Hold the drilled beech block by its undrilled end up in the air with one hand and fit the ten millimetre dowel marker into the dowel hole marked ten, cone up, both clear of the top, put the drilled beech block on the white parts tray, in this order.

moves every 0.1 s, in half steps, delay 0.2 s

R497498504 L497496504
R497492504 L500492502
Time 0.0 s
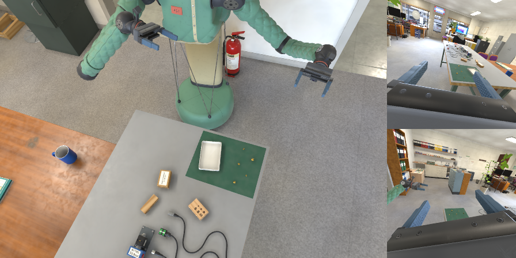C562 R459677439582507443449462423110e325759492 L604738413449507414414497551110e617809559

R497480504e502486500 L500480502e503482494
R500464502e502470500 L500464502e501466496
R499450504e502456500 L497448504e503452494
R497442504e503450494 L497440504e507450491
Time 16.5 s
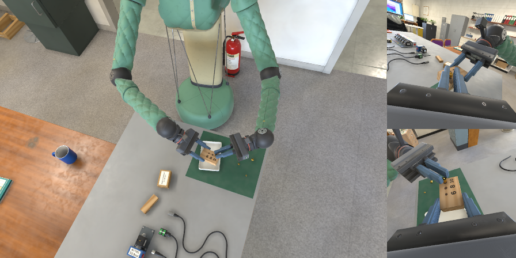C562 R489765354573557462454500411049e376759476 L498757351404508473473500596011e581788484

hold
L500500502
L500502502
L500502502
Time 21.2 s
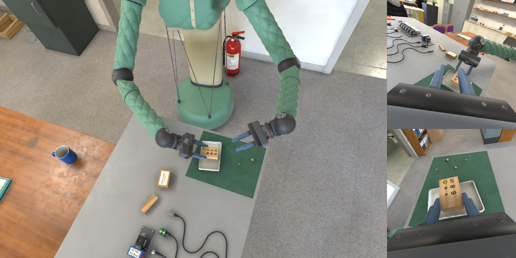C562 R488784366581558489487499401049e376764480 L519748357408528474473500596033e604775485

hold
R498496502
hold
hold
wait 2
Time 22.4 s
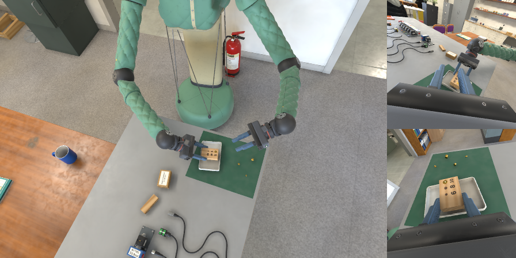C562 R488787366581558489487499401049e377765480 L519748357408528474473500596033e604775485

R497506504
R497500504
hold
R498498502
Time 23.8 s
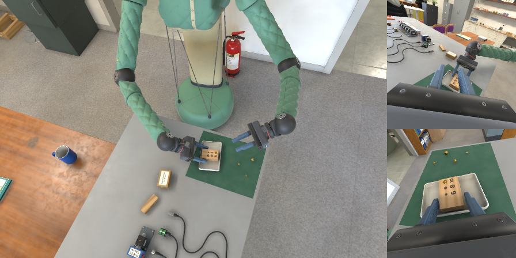C562 R488790366581558489487500401060e377765480 L519748357408528474473500596033e604775485

R475438505e489484490
R467426507e483482492
R454420508
R448414509
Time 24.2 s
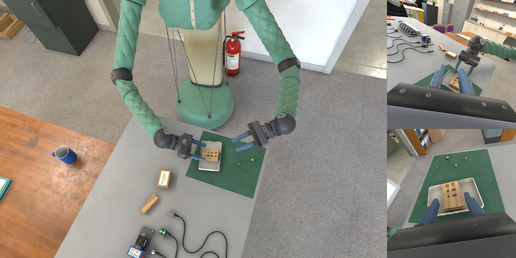C562 R484781366581558489487499401060e372762480 L519748357408528474473500596033e604775485

R454424510
R467446507
R483468504
hold
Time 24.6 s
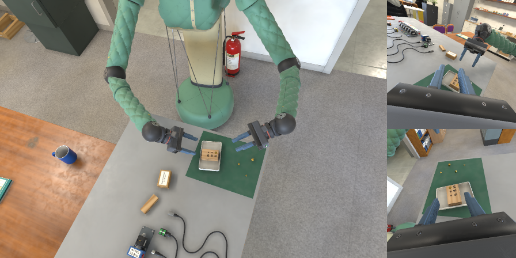C562 R475766368581558489487499401060e364757480 L519748357408528474473500596033e604775485

hold
R497498504
hold
hold
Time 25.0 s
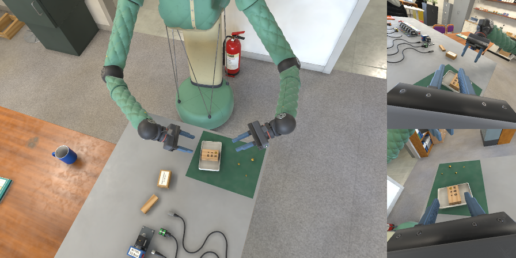C562 R474763368581558489487500401060e364757480 L519748357408528474473500596033e604775485

hold
hold
hold
hold
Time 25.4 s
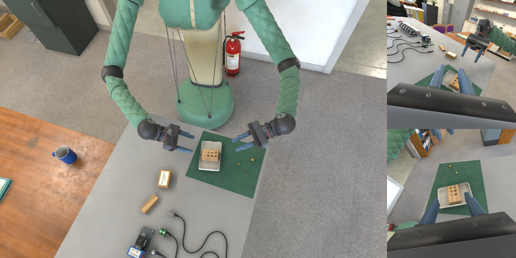C562 R474763368581558489487500401060e364757480 L519748357408528474473500596033e604775485

hold
hold
hold
hold
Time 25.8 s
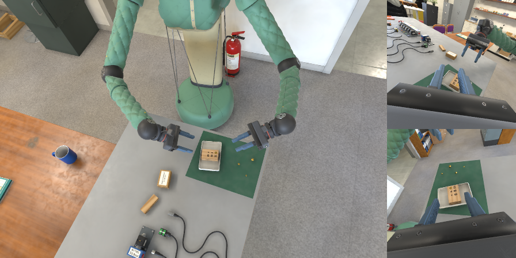C562 R474763368581558489487500401060e364757480 L519748357408528474473500596033e604775485

hold
hold
hold
hold
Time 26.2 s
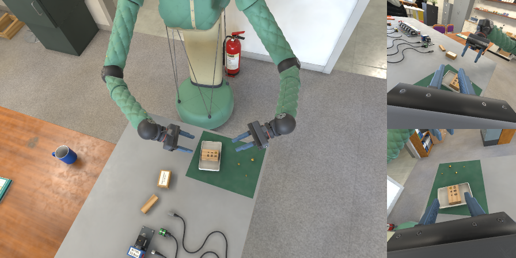C562 R474763368581558489487500401060e364757480 L519748357408528474473500596033e604775485

done
